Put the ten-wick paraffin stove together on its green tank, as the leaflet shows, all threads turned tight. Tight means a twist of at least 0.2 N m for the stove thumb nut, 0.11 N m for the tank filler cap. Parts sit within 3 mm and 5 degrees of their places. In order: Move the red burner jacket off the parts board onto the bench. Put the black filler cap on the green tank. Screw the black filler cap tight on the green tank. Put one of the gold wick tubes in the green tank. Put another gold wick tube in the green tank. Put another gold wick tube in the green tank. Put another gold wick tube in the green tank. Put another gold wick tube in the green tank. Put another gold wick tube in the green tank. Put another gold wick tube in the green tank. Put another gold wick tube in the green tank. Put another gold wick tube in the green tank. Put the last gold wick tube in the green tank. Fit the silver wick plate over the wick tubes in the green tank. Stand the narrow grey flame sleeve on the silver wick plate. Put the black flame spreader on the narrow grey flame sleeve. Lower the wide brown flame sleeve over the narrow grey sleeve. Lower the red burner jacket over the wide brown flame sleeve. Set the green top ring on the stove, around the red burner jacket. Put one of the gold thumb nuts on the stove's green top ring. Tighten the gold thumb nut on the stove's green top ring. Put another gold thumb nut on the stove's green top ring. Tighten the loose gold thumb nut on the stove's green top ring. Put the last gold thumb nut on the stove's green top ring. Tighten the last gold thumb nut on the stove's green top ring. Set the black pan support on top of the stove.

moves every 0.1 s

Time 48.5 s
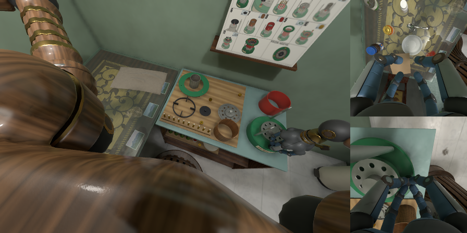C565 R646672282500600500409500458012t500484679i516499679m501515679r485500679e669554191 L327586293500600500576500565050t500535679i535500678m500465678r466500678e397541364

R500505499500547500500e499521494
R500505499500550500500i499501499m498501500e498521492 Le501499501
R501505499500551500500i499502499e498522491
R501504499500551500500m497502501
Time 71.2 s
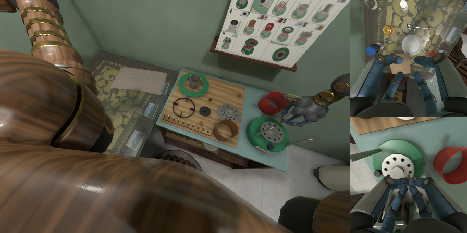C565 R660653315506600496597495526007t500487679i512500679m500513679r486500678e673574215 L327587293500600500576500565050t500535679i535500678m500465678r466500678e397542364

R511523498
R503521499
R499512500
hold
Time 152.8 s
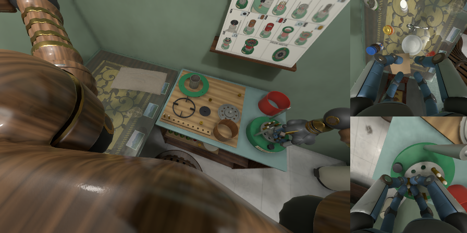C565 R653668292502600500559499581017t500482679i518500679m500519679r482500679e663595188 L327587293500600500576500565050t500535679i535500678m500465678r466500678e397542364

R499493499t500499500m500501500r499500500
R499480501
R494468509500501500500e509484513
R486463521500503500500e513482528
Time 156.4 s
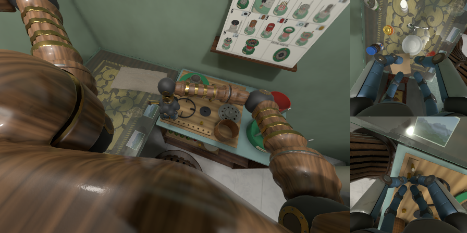C565 R492678334501600499573500568018t500481679i519500679m500519679r481500679e594612317 L328587292500600500576500565050t500535679i535500678m500465678r466500678e398541363

R500516499
hold
R501501500501500501500
hold
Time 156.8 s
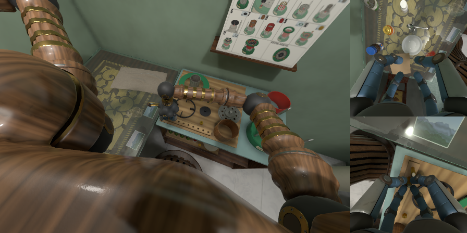C565 R491683335500600500574500567018t500481679i519500679m500519679r481500679e593615316 L328587292500600500576500565050t500535679i535500678m500465678r465500678e398541364

R501499499
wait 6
R501499498
hold
hold
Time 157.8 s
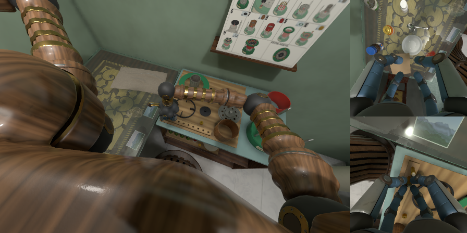C565 R492682334500600500574500567018t500481679i519500679m500519679r481500679e594615315 L328587292500600500576500565050t500535679i535500678m500465678r465500678e398541364

hold
Rt500504500i495500500m500496500r505500500
hold
Rt500504500i494500500m500495500r505500500
Rt500504500i494500500m500495500r505500500
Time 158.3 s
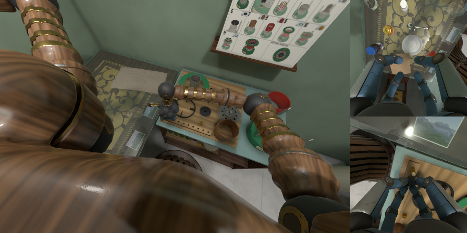C565 R492682334500600500574500567011t500485679i515500679m500515679r485500679e594615315 L328587292500600500576500565050t500535679i535500678m500465678r466500678e398541364

Rt500505500i499500499m500495500r501500500
Rt500501499i496500497m500497498r504500498
Rt500504497i491500495m500492495r508500495
Rt500507495i487500493m500488492r513500493
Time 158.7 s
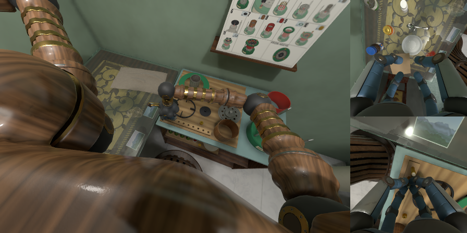C565 R492682334500600500574500567008t500486679i513500679m500514679r486499679e594615315 L328587292500600500576500565050t500535679i535500678m500465678r465500678e398541364

R502493499i487500493r512501493e500494503
R505481498e503489505
R516475496500499500500e514489501
R534478492500496500500e531491493
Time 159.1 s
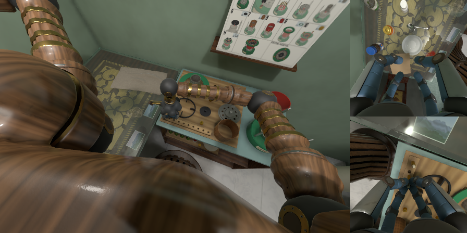C565 R495676334500600500574500568007t500487678i513500679m500513679r487500679e598611316 L328587292500600500576500565050t500535679i535500678m500465678r466500678e398541363

R547482489500495500500r512500493e543491486
R551484488499495500500e545491482
R551484488499495500500e544489480
R551484489499494499500e544487479
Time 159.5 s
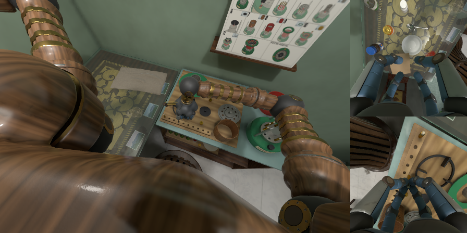C565 R518668329499600501567500574007t500487678i513500679m500513679r487499679e617607308 L328587292500600500576500565050t500535679i535500678m500465678r466500678e397541364

R550484489499493499500e543485477
R550484488499492499500e542484474
R551484488500490499500e542483470
R551485488500489499500e541483467
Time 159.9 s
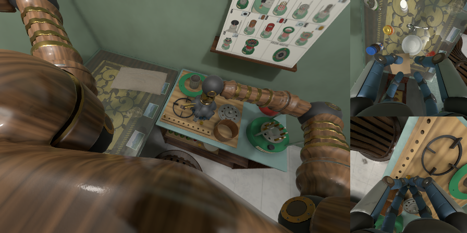C565 R538662325500600501558499581007t500487678i513500679m500513679r487499679e637601295 L328587292500600500576500565050t500535679i535500678m500465678r466500678e397541363

R551485488499488499500e540480465
R551485488499487499500e538478463
R551485488499486499500e536478459
R550485488499485500500e533478456
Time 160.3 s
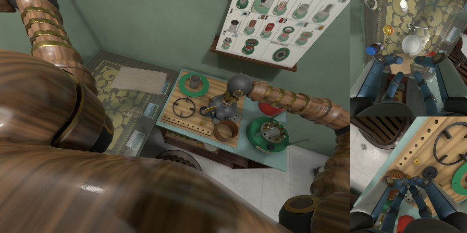C565 R560655320500600501541499591007t500487678i513500679m500513679r487499679e655592277 L328587292500600500576500565050t500535679i535500678m500465678r466500678e397541364

R550485489499485500500e530476455
R551484488499486499500
R550482489500488499500
R549481490500489500500
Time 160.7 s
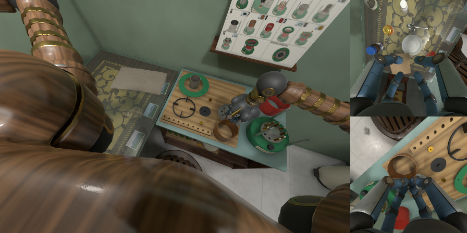C565 R584647315500600501519499598007t500487678i513500679m500513679r487499679e667582255 L327587292500600500576500565050t500535679i535500678m500465678r466500678e397542364

R549480491499490500500
R549479492499492499500e513477457
R548478492500494499500
R547476493500495499500
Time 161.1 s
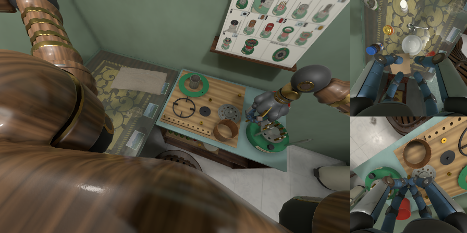C565 R605638312500600501507500600007t500487678i513500679m500513679r487499679e672574234 L327587292500600500576500565050t500535679i535500678m500465678r466500678e397542364

R547475493500496499500
R547475493500497500500
R548481491500496500500e500487467
R549492487500493499500e499492464
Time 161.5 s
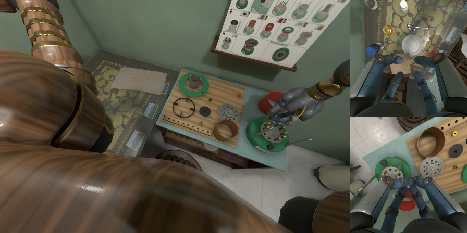C565 R626629308499600501500499600007t500487678i513500679m500513679r487499679e673568217 L327587293500600500576500565050t500535679i535500678m500465678r466500678e397542364

R545508483500490499500e497502464
R537524479500489499500
R529536477500488499500
R524542477500487499500
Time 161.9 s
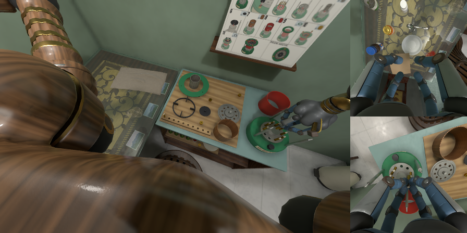C565 R640638301499600501484499599007t500487678i513500679m500513679r487499679e671572201 L327587293500600500576500565050t500535679i535500678m500465678r466500678e397542364

R518542480500489499500e492520476
R512540486500493499500e494516484
R507535492500496499500
R502528496
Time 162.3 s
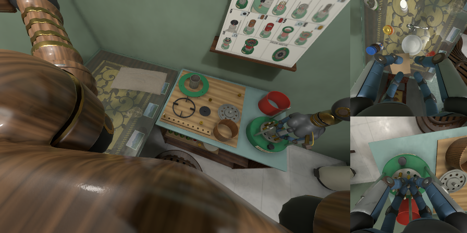C565 R646656295500600500472500596007t500487678i513500679m500513679r487499679e668581193 L327587293500600500576500565050t500535679i535500678m500465678r466500678e397542364

R500518499
R499508499t500507496i489501494
hold
hold
